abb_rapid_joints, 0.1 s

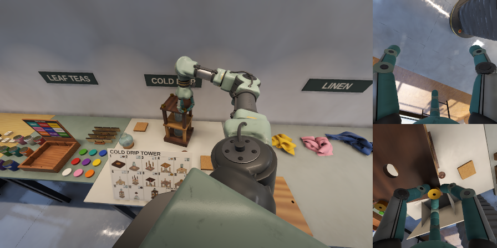R joints 70 81 -63 91 128 -120 -99, 404 -562 336, -1 0 -100, -85 53 1, 26, tips 0 -20 147, 18 11 146, -19 11 147. L joints 110 26 68 127 33 108 80, 96 538 450, 0 0 -100, 0 -100 0, 142, tips 0 82 147, 71 -41 147, -71 -41 147. Torso joints 495. Base. Head -57 43. Camera 70 -71 775, 40 -61 -69, -84 -55 0
T_ROB_R: MoveAbsJ [69.7,80.9,-63.2,90.5,127.6,-119.6,-98.7], vmax, fine, tool0;
T_ROB_R: g_MoveTo 26.0;
T_ROB_R: Set_thumb [0.0,-20.0,146.8];
T_ROB_R: Set_index [18.2,10.5,146.4];
T_ROB_R: Set_middle [-19.0,10.9,146.6];
T_ROB_L: MoveAbsJ [110.2,25.6,68.1,126.7,33.3,108.2,79.7], vmax, fine, tool0;
T_ROB_L: g_MoveTo 142.1;
T_ROB_L: Set_thumb [0.0,82.0,146.6];
T_ROB_L: Set_index [71.1,-41.1,146.5];
T_ROB_L: Set_middle [-71.1,-41.0,146.5];
Set_torso [494.9];
Set_base [0.0,0.0,0.0];
Set_head [-56.8,43.2];

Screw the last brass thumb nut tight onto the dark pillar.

T_ROB_R: MoveAbsJ [69.5,80.9,-63.0,90.7,127.6,-119.6,-102.2], vmax, fine, tool0;
T_ROB_R: g_MoveTo 24.7;
T_ROB_R: Set_thumb [0.0,-21.6,146.3];
T_ROB_R: Set_index [14.2,8.5,146.4];
T_ROB_R: Set_middle [-19.9,11.0,146.4];
Set_base [0.1,0.0,0.0];
